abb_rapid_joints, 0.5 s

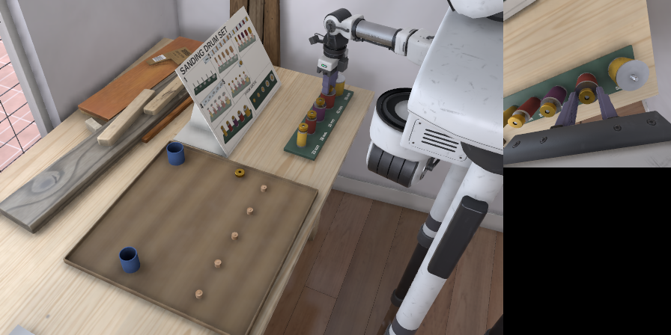R joints 98 93 -99 79 -86 82 -11, 546 -514 90, -1 0 -100, -14 -99 0, 35. Torso joints 620. Base. Camera 195 713 952, 32 -63 -70, -89 -46 1
MoveAbsJ [98.3,92.7,-98.8,79.3,-85.9,82.1,-11.3], vmax, fine, tool0;
g_MoveTo 34.7;
Set_torso [619.7];
Set_base [0.0,0.0,0.0];

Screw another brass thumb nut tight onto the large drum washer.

MoveAbsJ [98.3,92.7,-98.8,79.4,-85.9,82.1,-13.6], vmax, fine, tool0;
g_MoveTo 17.7;
